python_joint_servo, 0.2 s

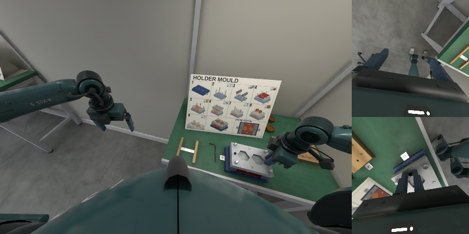R joints 16 89 -39 127 74 -72 165, 301 -371 86, 1 0 -100, -82 58 -1, 16. L joints 80 60 -85 117 -96 89 -123, 400 248 161, 0 0 -100, 0 -100 0, 110. Torso joints 428. Base. Camera 108 1 555, 67 1 -74, 1 -100 0
right.servo_j([0.280, 1.553, -0.685, 2.220, 1.296, -1.259, 2.887])
right.gripper.move(0.016)
left.servo_j([1.394, 1.050, -1.478, 2.045, -1.676, 1.557, -2.149])
left.gripper.move(0.110)
torso.move(0.428)
base.move(0.000, 0.000, 0.000)

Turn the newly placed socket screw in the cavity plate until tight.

right.servo_j([0.275, 1.564, -0.688, 2.225, 1.293, -1.240, 2.716])
right.gripper.move(0.024)
